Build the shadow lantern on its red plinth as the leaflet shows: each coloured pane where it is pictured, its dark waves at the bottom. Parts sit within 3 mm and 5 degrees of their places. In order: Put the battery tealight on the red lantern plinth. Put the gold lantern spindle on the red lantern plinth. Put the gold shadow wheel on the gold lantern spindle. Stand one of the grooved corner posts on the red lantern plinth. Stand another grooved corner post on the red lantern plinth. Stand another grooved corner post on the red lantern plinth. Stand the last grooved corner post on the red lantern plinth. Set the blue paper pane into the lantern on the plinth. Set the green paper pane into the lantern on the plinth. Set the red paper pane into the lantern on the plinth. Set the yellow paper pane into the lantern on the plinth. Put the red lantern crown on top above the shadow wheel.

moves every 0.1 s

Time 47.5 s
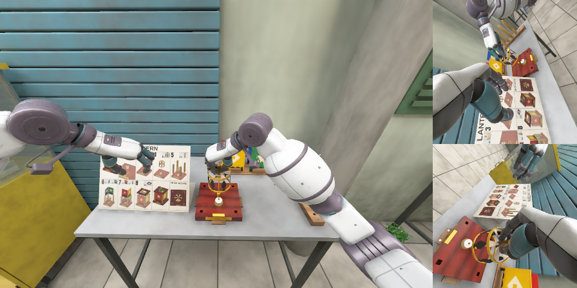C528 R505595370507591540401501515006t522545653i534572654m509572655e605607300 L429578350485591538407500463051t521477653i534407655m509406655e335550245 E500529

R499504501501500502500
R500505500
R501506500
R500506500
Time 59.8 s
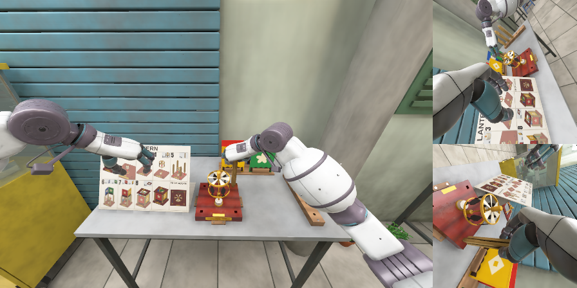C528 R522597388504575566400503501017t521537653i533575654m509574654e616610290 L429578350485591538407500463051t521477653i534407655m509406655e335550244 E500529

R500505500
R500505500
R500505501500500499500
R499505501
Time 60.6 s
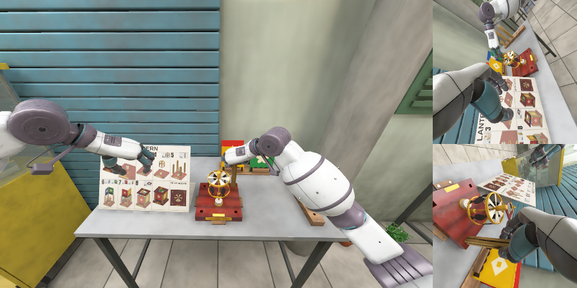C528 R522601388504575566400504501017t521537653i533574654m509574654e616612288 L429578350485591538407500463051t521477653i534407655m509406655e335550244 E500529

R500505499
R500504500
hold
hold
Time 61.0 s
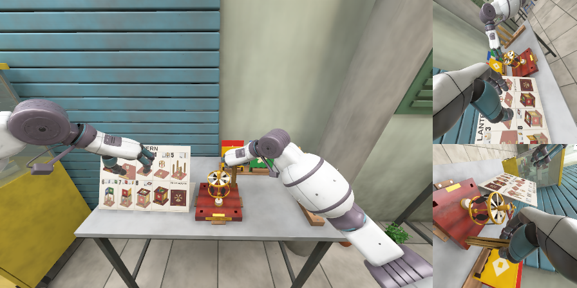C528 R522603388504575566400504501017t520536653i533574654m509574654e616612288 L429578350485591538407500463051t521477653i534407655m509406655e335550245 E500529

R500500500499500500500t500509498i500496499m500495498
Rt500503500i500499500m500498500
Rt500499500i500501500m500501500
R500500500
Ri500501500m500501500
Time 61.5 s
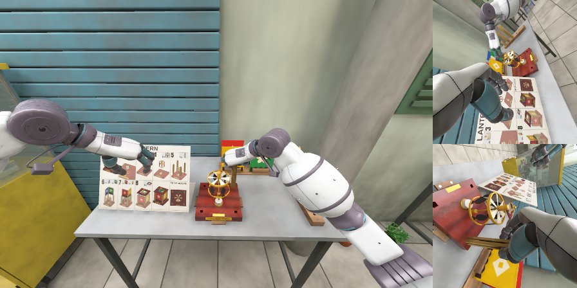C528 R522603388504575566400504501020t520534653i533576655m509575655e616612288 L429578350485591538407500463051t521477653i534407655m509406655e335550245 E500529

Rt500499500i500501500m500501500
R500499500t500497500i500503500m500503500
R500495497t501493500i500508500m500510500e498501500
R500490494t501491500i500511500m500512500
R499481489t501491500i500512500m500513500
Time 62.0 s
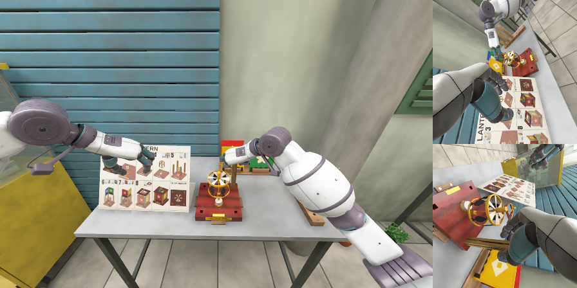C528 R522600386504575566400504501038t521527653i533585655m509586655e616612288 L429579350485591538407500463051t521477653i534407655m509406655e335550244 E500529

R499472485t500492500i500511500m500510500
R501468481t500495500
R505467480t500498500
R517468481
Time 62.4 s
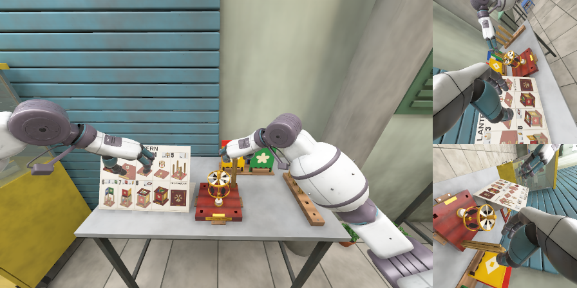C528 R524586378504575566400504501052t521521653i533594655m509594655e619607290 L429579350486591538407501463051t521477653i534407655m509406655e335550244 E500529

R531471483
R543477487500500501500
R549484491
R552490494e531493474
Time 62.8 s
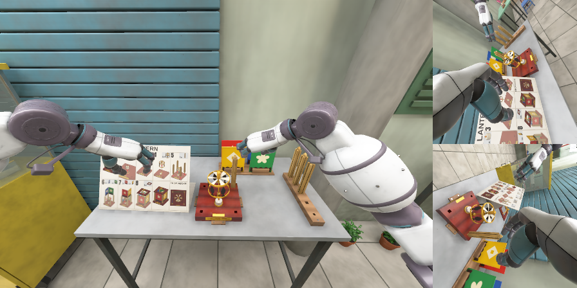C528 R539577373504575566400503501052t521521653i533594655m509594655e631602284 L429579350486591538407501463051t521477653i534407655m509406655e335550244 E500529

R553494495
R553498497500500501500
R553500498
R553502499
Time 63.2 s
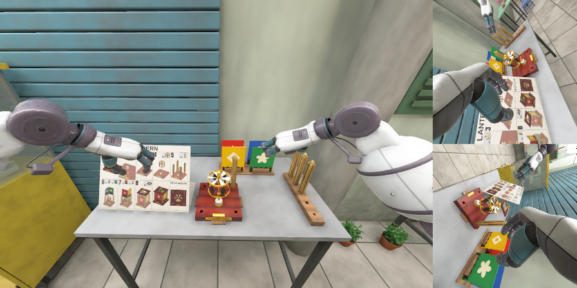C528 R562576372502575566400502501052t521521653i533594655m509594655e644599270 L429578350486591538407501463051t521477653i534407655m509406655e335550244 E500529

R553504500500501500500
R553507500e519497470
R552509501
R551512501500500500500
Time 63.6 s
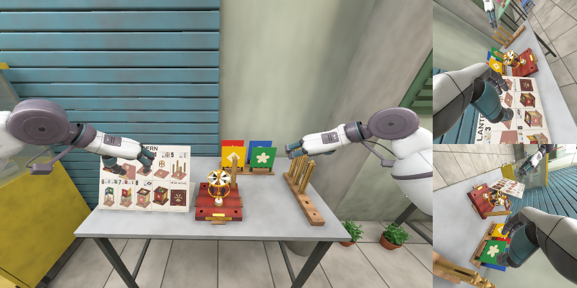C528 R585578372502575566400501501052t521521653i533594655m509594655e652597257 L429578350486591538407501463051t521477653i534407655m509406655e335550244 E500529

R550514501
R544519501
R536523502500501500500
R522522501
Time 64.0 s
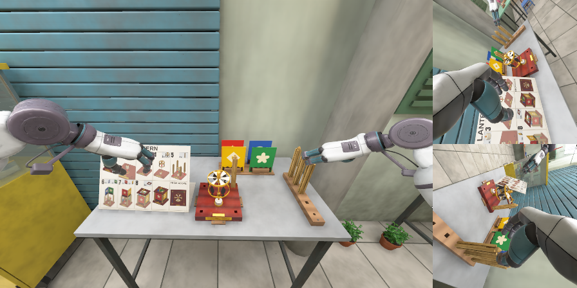C528 R604586372501574567400500501052t521521653i533594655m509594655e657597247 L429578350486591538407501463051t521477653i534407655m509406655e335550244 E500529

R509517500
R502510500
hold
hold
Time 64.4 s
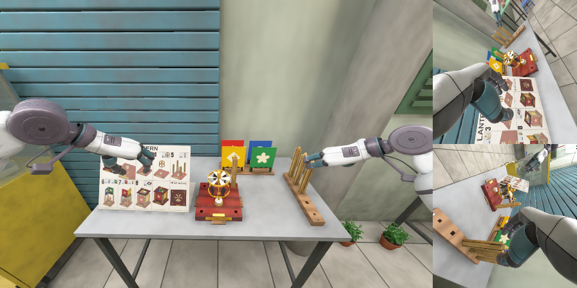C528 R607591372501574567400501501052t521521653i533594655m509594655e657598244 L429578350485591538407501463051t521477653i534407655m509406655e335550244 E500529

hold
hold
R499506504t500504500i500497500m500497500
R499513507t500507500i500495500m500495500
R499520512499499501500i500495500m500495500
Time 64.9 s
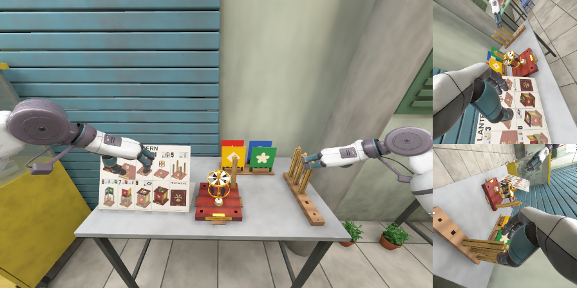C528 R607594374502575567400501502046t521524653i533591655m509591655e656600245 L429578350485591538407500463051t521477653i534407655m509406655e335550245 E500529

R499524514t500505500i500495500m500495500
R500522513t500504500i500495500m500495500
R501515508t500504500i500495500m500495500
R500507503t500504500i500495500m500495500
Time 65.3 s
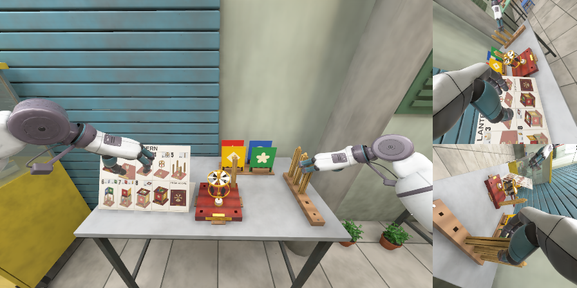C528 R606602379500575566400500500034t521530653i533585655m509585655e653603247 L429578350485591538407500463051t521477653i534407655m509406655e335550244 E500529

Rt500505500i500495500m500495500
Rt500505500i500495500m500495500
Rt500505500i500495500m500495500
Rt500505500i500495500m500495500
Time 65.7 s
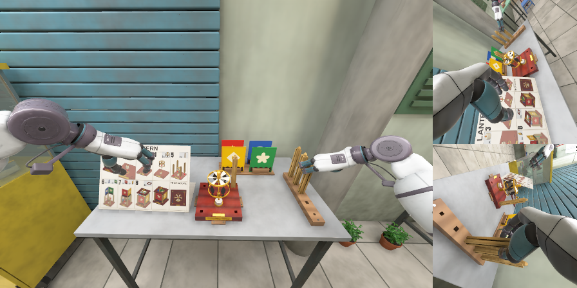C528 R606603379500575566400500501022t521536653i533579655m509579655e653604247 L429578350485591538407500463051t521477653i534407655m509406655e335550245 E500529

Rt500505500i500495500m500495500
Rt500501500i500499500m500499500
Rt501505498i500498499m500498499
Rt501510497i499496499m500497498
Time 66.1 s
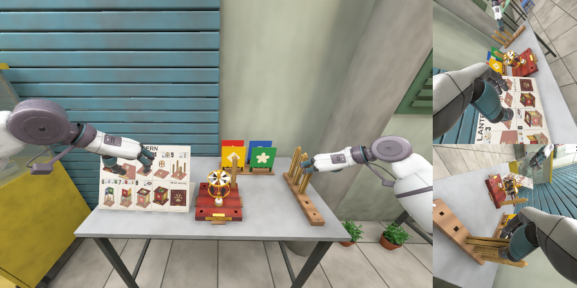C528 R606603379500575566400500501019t521537654i534577655m509577655e653603247 L429578350485591538407500463051t521477653i534407655m509406655e335550245 E500529

Rt501513496i499495498m500495497
hold
Ri499494498m500494498
hold
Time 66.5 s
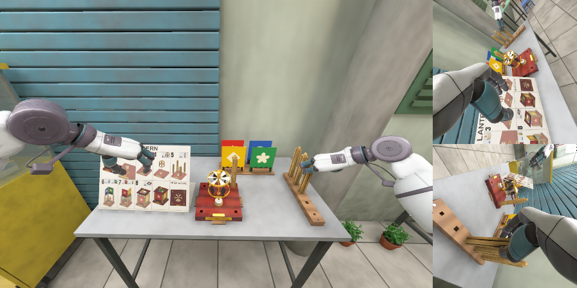C528 R606603379500575566400500501017t522539653i533577654m509577654e653603247 L429578350485591538407500463051t521477653i534407655m509406655e335550244 E500529

hold
R500493500
R500484500
R500473500
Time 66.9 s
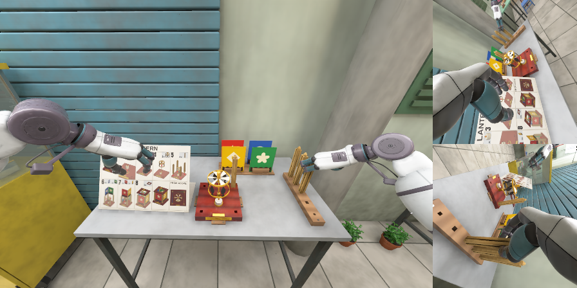C528 R606600379500575566400500501017t522539653i533577654m510576654e653602248 L429578350485591538407500463051t521477653i534407655m509406655e335550244 E500529

R498466499
R494465494
R489469487
R479472478
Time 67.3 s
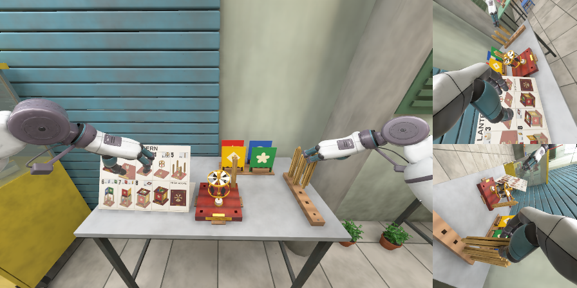C528 R604586376501575566400500501017t522539653i533577654m510576654e655597251 L429578350485591538407500463051t521477653i534407655m509406655e335550244 E500529

R470473471
R463476468
R459479469
R457483471
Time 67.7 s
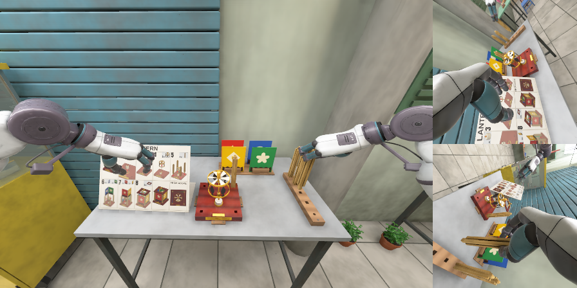C528 R589575363501575566400501501017t522539653i533576654m510576654e657594249 L429578350485591538407500463051t521477653i534407655m509406655e335550245 E500529

R455485473
R453487475e493502515
R451489477e489504521
R449491479e487503525
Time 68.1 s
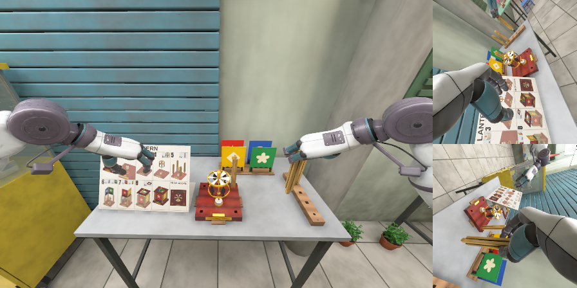C528 R569569352502575566400501502017t522539653i533576654m510576654e655593255 L429578350485591538407500463051t521477653i534407655m509406655e335550245 E500529

R448492482e483503530
R448494485e478504535
R447497488e474505539
R446499491e470506541
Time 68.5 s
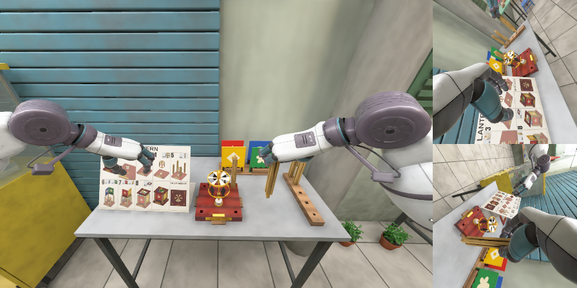C528 R546567345502575566400501502017t522539653i533576654m510576654e646595271 L429579350485591538407500463051t521477653i534407655m509406655e335550245 E500529

R445500493e465506542
R445503496e461507540
R445506499500499501500e459508538
R446508502e457508535
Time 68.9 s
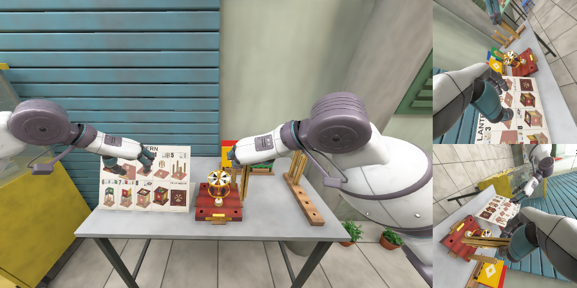C528 R522568343501575566400501501017t522539653i533576654m510576654e629598289 L429578350485591538407500463051t521477653i534407655m509406655e335550245 E500529

R447510505e456509531
R448514508e457510525
R450518511500499500500e459512520
R453523513
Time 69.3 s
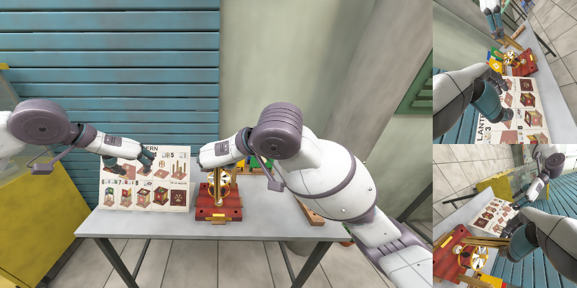C528 R502573345501575566400501501017t522539653i533576654m510576654e610601301 L429578350485591538407500463051t521477653i534407655m509406655e335550245 E500529

R458529514
R471534511
R484535507
R495529504
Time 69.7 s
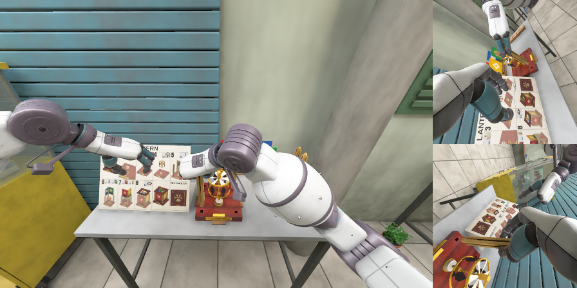C528 R486587350501575566400501501017t522539653i533576654m510576654e600609301 L429578350485591538407500463051t521477653i534407655m509406655e335550244 E500529

R500520502
R501510500
hold
R500501500
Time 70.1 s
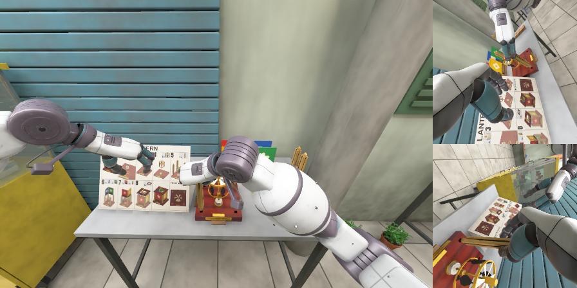C528 R485592351501575566400501500017t522539653i533576654m510576654e601612298 L429578350485591538407500463051t521477653i534407655m509406655e335550244 E500529

hold
hold
R501500500
hold
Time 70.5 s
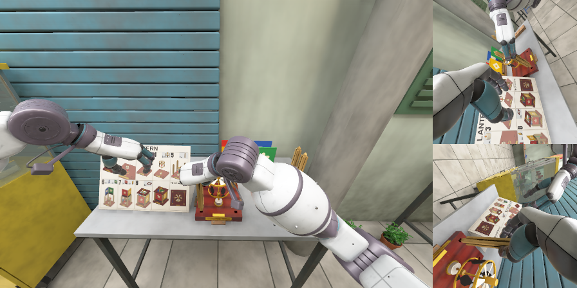C528 R485593351501575566400500500017t522539653i533576654m510576654e601612298 L429578350485591538407500463051t521477653i534407655m509406655e335550244 E500529

hold
R500502501
R500504502
R500505502
R499505501
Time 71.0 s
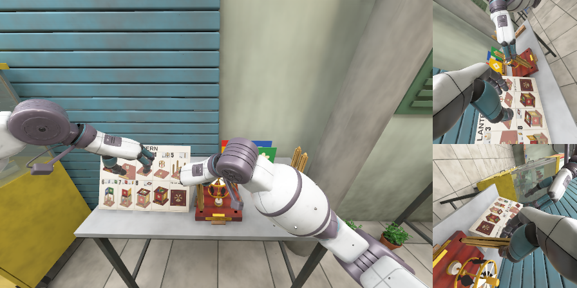C528 R485594352501575566400501500017t522539653i533576654m510576654e602613297 L429578350485591538407500463051t521477653i534407655m509406655e335550244 E500529

R499503501i500494498m499493497
hold
hold
hold
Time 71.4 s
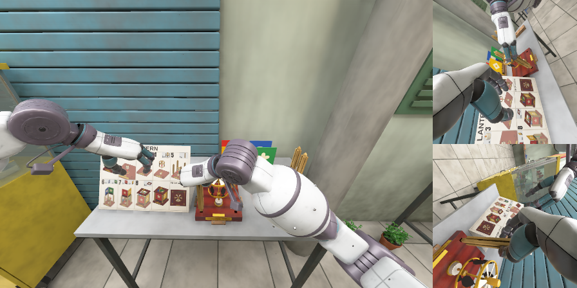C528 R485595352501575566400501500017t522538653i534576654m509576654e602613297 L429578350485591538407500463051t521477653i534407655m509406655e335550244 E500529

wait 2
R500501500
R500502500
R500504500
R500504500
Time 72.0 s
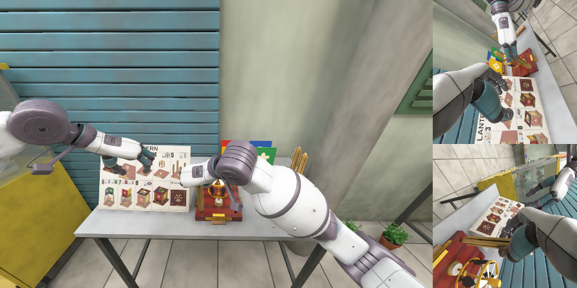C528 R485596352501575566400500500017t522538653i534576654m509576654e602614296 L429578350485591538407500463051t521477653i534407655m509406655e335550244 E500529

R500505500
R500505500
R500505500
R500505499
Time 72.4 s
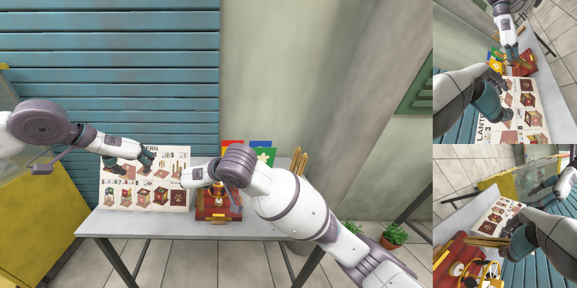C528 R485598352501575566400501500017t522538653i534576654m509576654e602615295 L429578350485591538407500463051t521477653i534407655m509406655e335550244 E500529

R500505499501499500500
R500505499
R500505500
R500505500
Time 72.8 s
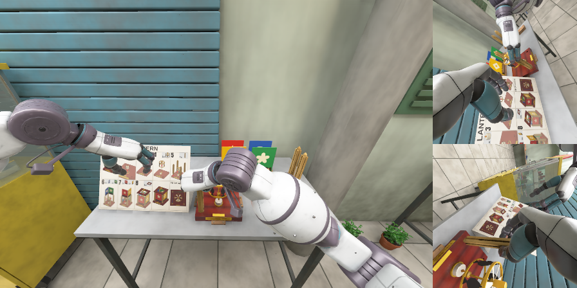C528 R485600352500574567400501500017t522538653i534576654m509576654e603616294 L429578350485591538407500463051t521477653i534407655m509406655e335550244 E500529

R500505500
R500505500
R500505500
hold
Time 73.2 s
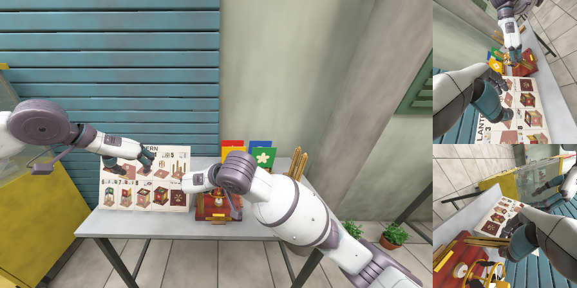C528 R485602352500574567400500500017t521538653i534576654m509576654e604617293 L429578350485591538407500463051t521477653i534407655m509406655e335550244 E500529

R500502500
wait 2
R500501500t502509498i499496499m500495498
Rt501503500i500499500m500498500
Rt500499500i500501500m500501500
hold
Ri500501500m500501500
